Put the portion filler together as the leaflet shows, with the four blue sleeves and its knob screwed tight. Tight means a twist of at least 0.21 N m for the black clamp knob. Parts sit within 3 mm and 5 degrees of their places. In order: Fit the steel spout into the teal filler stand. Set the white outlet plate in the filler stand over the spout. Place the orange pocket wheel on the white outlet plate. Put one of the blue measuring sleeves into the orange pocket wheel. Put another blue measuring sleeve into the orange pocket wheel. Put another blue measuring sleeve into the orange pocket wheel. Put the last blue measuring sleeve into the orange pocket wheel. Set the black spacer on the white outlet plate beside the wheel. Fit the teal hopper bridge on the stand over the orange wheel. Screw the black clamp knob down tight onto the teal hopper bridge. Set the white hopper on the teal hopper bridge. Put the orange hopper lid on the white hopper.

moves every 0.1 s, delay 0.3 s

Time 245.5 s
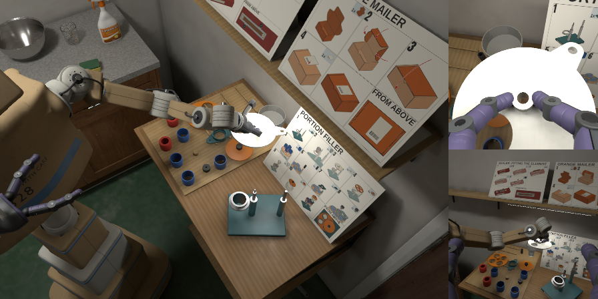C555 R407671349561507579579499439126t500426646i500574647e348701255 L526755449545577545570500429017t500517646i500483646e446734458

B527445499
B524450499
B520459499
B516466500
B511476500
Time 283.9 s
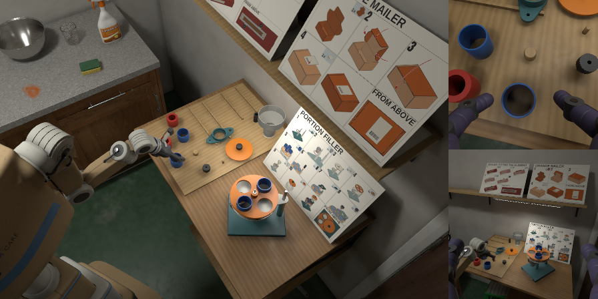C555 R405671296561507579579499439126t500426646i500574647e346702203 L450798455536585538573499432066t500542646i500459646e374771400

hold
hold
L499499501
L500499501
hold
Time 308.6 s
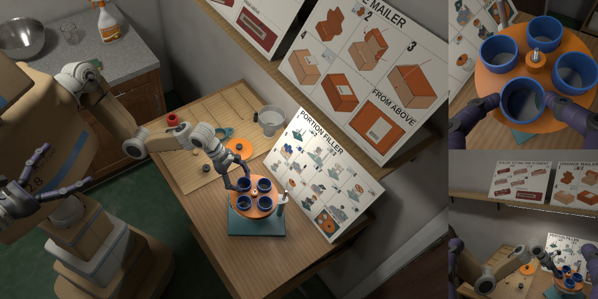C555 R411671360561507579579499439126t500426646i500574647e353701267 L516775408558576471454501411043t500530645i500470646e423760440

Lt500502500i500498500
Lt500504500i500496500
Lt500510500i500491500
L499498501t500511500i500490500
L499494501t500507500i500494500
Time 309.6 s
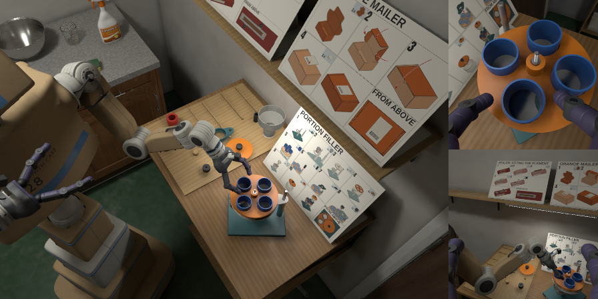C555 R411671360561507579579499439126t500426646i500574647e353701267 L516772408558576471454501411066t500542646i500459646e424759439

L514500555500492498500
L514507555500492499500
L513512555500492499500
L512516553500492498500e506501520
L510518552500493498500e505501522
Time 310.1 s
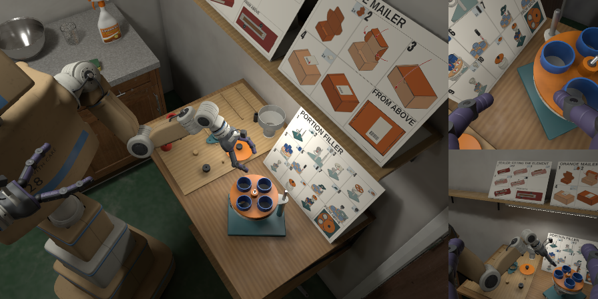C555 R411671360561507579579499439126t500426646i500574647e353701267 L523769430562574476463500407066t500542646i500459646e427757440

L509517553500493498500
L508514554500493498500
L506510555500493499500
L504505555500494499500
L503502557500494498500
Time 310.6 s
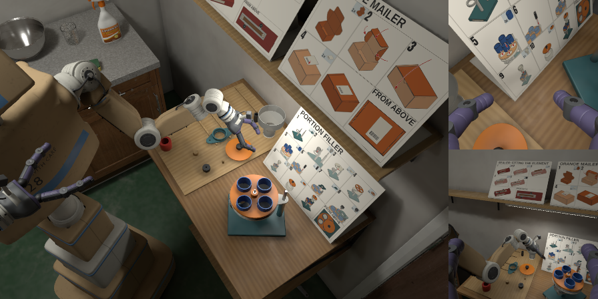C555 R411671360561507579579499439126t500426646i500574647e353701267 L529778458567573483476500403066t500542646i500459646e430757448

L500502557500493497500
L496505556500493497500
L493513553500493497500
L492523550500492497500
L496529543500491497500
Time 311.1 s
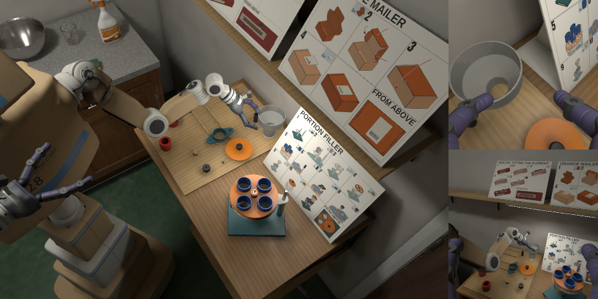C555 R411671360561507579579499439126t500426646i500574647e353701267 L532781487571570490487500401066t500542646i500459646e434755458

L503531536501491498500
L507527528501492499500
L508519518501495500500
L505510509501497500500
hold
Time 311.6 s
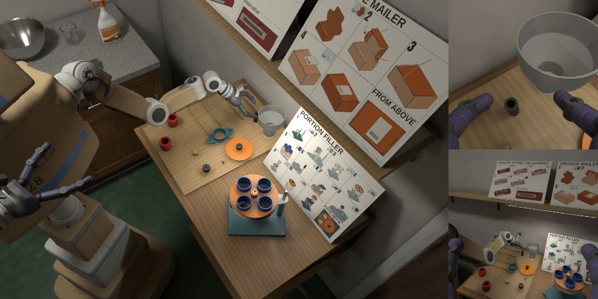C555 R411671360561507579579499439126t500426646i500574647e353701267 L532795510574567500500500400066t500542646i500459646e433754471

hold
hold
hold
hold
hold
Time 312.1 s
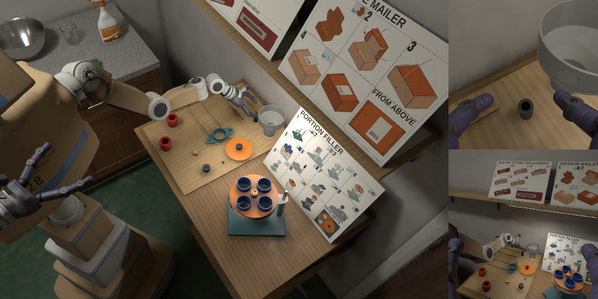C555 R411671360561507579579499439126t500426646i500574647e353701267 L534799514574567503504500400066t500542646i500459646e434752475

L499497498
hold
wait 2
L498507499t500488500i500512500
L498516499t500493500i500510500
L498520500t500496500i500504500
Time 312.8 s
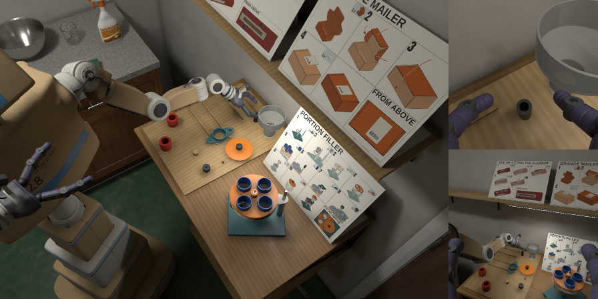C555 R411671360561507579579499439126t500426646i500574647e353701267 L534799514574567503504500400066t500542646i500459646e435752475

L498518500t500495500i500505500
L498514500t500491499i500512498
L498509499t500481495i500527492
Lt500496499i500506499
Lt500504501i500493502
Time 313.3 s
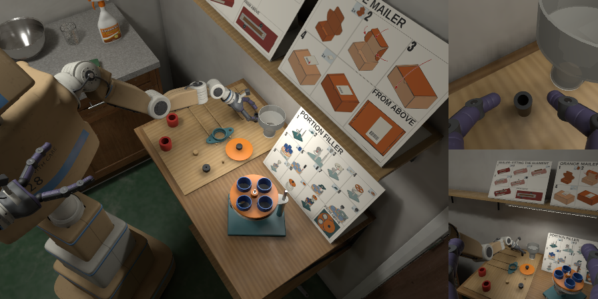C555 R411671360561507579579499439126t500426646i500574647e353701267 L534807514574567503504500400051t500534646i500467646e435751478

L499498500t500510503i500485504
Lt500505502i500491502
hold
Lt500495500i500504500
L498498499
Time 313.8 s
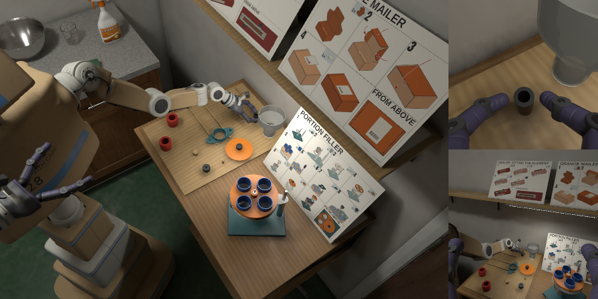C555 R411671360561507579579499439126t500426646i500574647e353701267 L534810514574567503504500400037t500528645i500474646e435750479

Lt500495500
Lt500495500i500504500
Lt500495500i500504500
Lt500495500i500504500
Lt500495500i500504500
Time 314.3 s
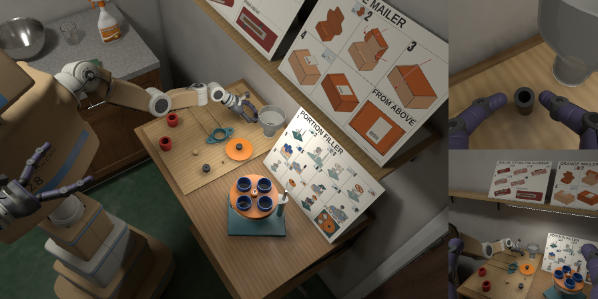C555 R411671360561507579579499439126t500426646i500574647e353701267 L534811514574567503504500400033t500525646i500475646e435750479

Lt500495500i500504500
Lt500495500i500504500
Lt500495500i500504500
Lt500495498i500507498
Lt500486493i500521491
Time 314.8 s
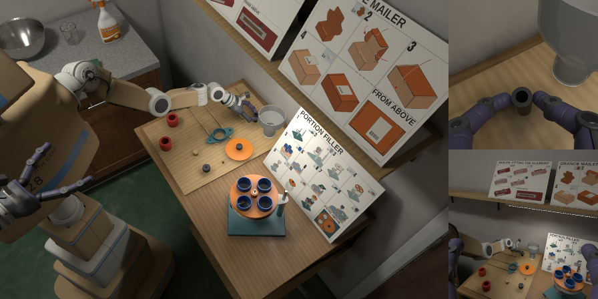C555 R411671360561507579579499439126t500426646i500574647e353701267 L534811514574567503504500400021t500517646i500480646e435750479

L499497499t500478488i500534482
L498490499t500476487i500537479
L498482499i500537479
L494473494
L489467486499501500500
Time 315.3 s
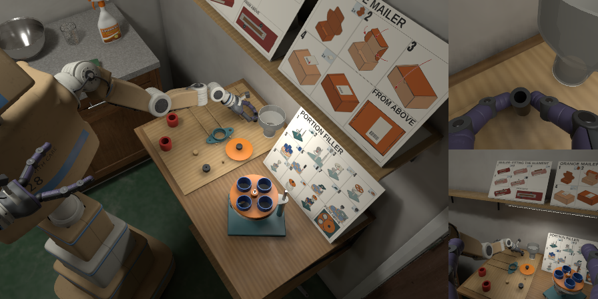C555 R411671360561507579579499439126t500426646i500574647e353701267 L534810514574567503504500400015t500514645i500482646e435750479

L481466474499502500500e485519471
L475468464500502500500
L473470457500503500500
L474473455500503501500
L478475453500504501500
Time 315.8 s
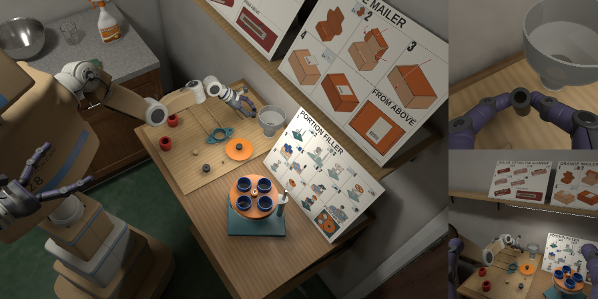C555 R411671360561507579579499439126t500426646i500574647e353701267 L530798508574567502503500400015t500513645i500482646e431756469

L482476451500504501500
L488476450499504501500
L494476448499504501500
L502478448500504501500
L508479447500504501500
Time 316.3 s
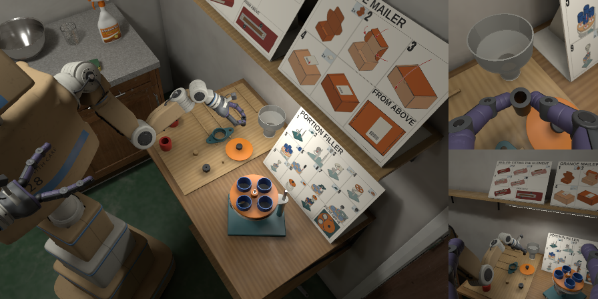C555 R411671360561507579579499439126t500426646i500574647e353701267 L518784485573568499498501400015t500513645i500482646e422763450

L511480447499504500500
L512480449499504500500
L514481447499504500500
L516483448500504500500
L519483448500504499500
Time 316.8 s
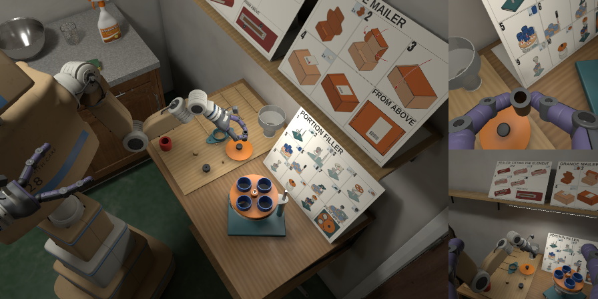C555 R411671360561507579579499439126t500426646i500574647e353701267 L520773457572569495492500400015t500513645i500482646e418765451

L521484451499504499500
L525485451499504498500
L528486452499504498500e530473484
L530486453499504498500
L530488455499504499500
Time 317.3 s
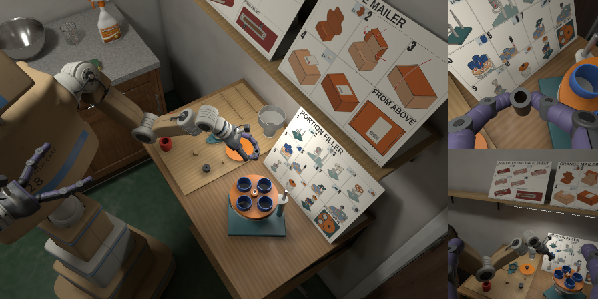C555 R411671360561507579579499439126t500426646i500574647e353701267 L529765430571569490486501401015t500513645i500482646e430758454

L528490458499503499500
L526492461499503498500
L519496473
L512500482499502499500
L505500492
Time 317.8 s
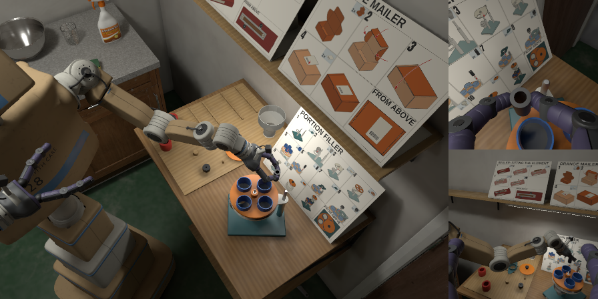C555 R411671360561507579579499439126t500426646i500574647e353701267 L545760406572568486481501402015t500513645i500482646e445742444

L500499498
hold
hold
hold
hold
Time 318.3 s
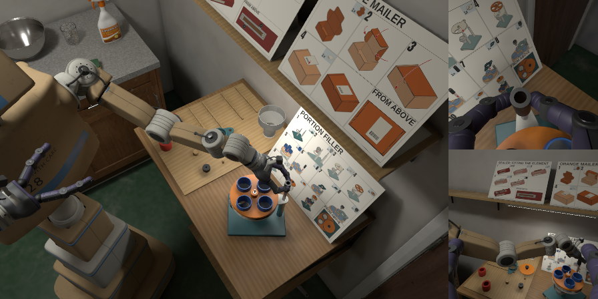C555 R411671360561507579579499439126t500426646i500574647e353701267 L551760397572567484479500402015t500513645i500482646e448733437

hold
L498499502
hold
L498498502
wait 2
L499500500
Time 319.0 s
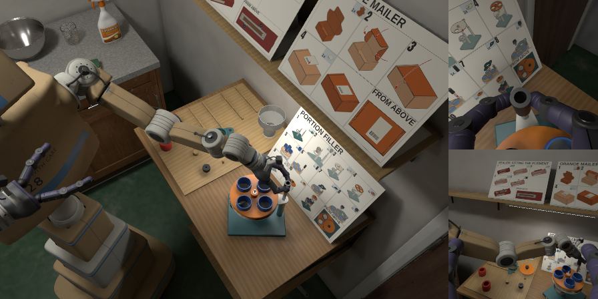C555 R411671360561507579579499439126t500426646i500574647e353701267 L551761397572567484479500402015t500513645i500482646e448734437

L499501499
L498503499
L498505501
L498510501
L498515501
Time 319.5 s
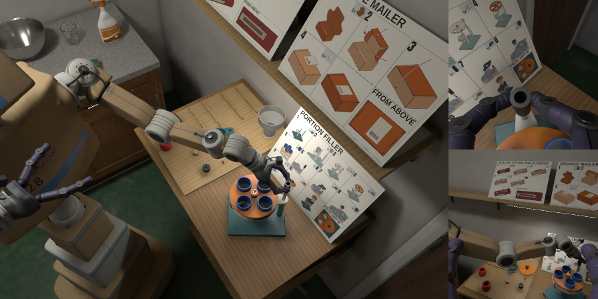C555 R411671360561507579579499439126t500426646i500574647e353701267 L551761397572567484479500402015t500513645i500482646e448733437

L498520501
L498522502
L498522501
L498519501
L498510502
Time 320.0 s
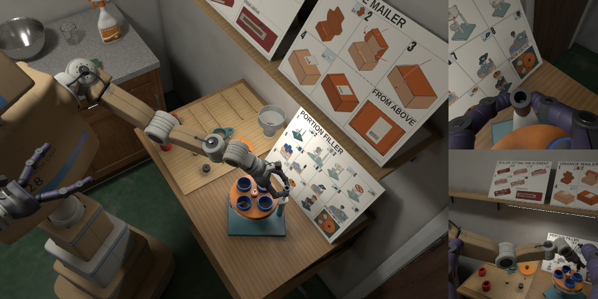C555 R411671360561507579579499439126t500426646i500574647e353701267 L551769397572567484479500402015t500513645i500482646e448735437

hold
hold
hold
hold
hold
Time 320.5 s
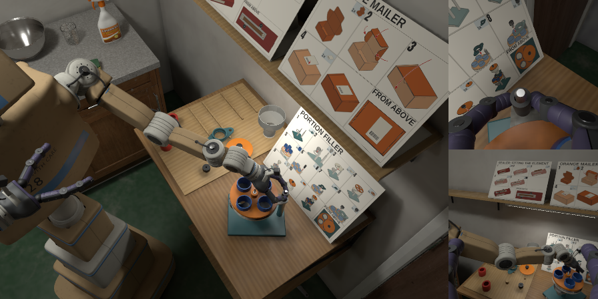C555 R411671360561507579579499439126t500426646i500574647e353701267 L551776397572567484479500402014t500513645i500482646e447736436

hold
L498498503
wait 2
L498499502t500482492i500529486
Lt500494498i500511497
Lt500501500i500499500
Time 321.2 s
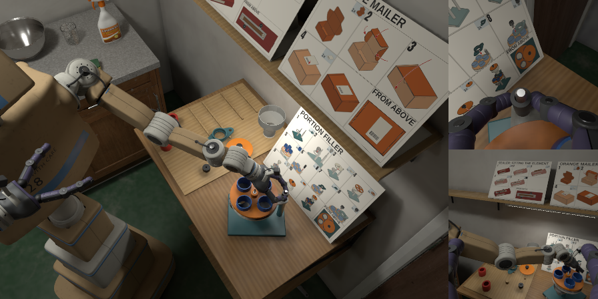C555 R411671360561507579579499439126t500426646i500574647e353701267 L551776397572567484478500402014t500514645i500483646e447736436

L498498502t500503500i500497500
Lt500504500i500495500
L498496502t500519500i500482500
L498490502t500534499i500472500
L496485503t500527500i500477500
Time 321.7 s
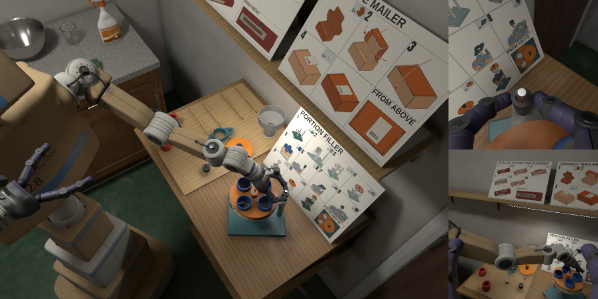C555 R411671360561507579579499439126t500426646i500574647e353701267 L551776397572567484479500402020t500517646i500480646e447736436

L490481514500497501500t500514500e498508512
L481481528501494502500
L474484540501492503500
L470489547500491504500
L469495549500491504500
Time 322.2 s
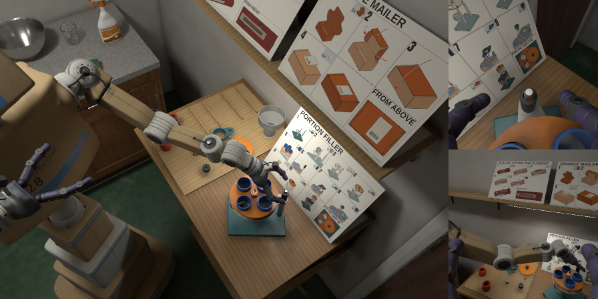C555 R411671360561507579579499439126t500426646i500574647e353701267 L549770401572568486481500402077t500548646i500454646e446738439

L469498551500490503500
L470502549501491503500
L469505548501491503500
L469507548500491503500
L470509549500491503500
